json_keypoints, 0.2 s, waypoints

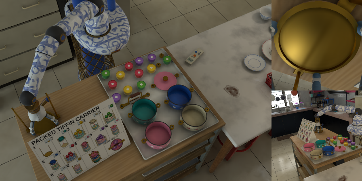R 441 -508 18, 0 0 -100, 100 3 0, 132, tips 0 -75 148, 65 38 148, -63 36 149. Base. Camera 1310 -387 1419, -49 25 -84, 46 89 -1
{"arm": {"points": [441.5, -507.5, 138.5, 365.4, -509.7, 18.6, 517.1, -505.5, 18.3], "thumb": [0.0, -74.5, 147.9], "index": [64.6, 37.9, 147.7], "middle": [-62.7, 35.7, 148.7]}, "base": [0.0, 0.0, 0.000]}

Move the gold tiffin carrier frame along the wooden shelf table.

{"arm": {"points": [441.3, -507.6, 157.3, 372.2, -510.1, 37.5, 509.7, -505.4, 37.1], "thumb": [0.0, -46.2, 150.8], "index": [26.3, 14.5, 149.7], "middle": [-26.7, 15.4, 150.3]}}
